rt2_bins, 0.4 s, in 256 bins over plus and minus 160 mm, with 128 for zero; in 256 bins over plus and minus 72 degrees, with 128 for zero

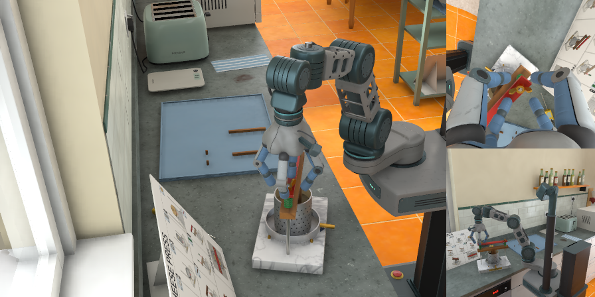R 494 357 1159, 0 0 -100, 90 -43 0, 55, tips 0 -37 158, 38 0 158, 0 37 157, -37 0 157. Base. Camera 760 1398 1927, -10 -84 -53, -99 16 -6

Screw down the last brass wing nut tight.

0 128 128 128 128 128 128 210 128 141 128 118 128 129 128 118 129 138 128 129 128 128 128
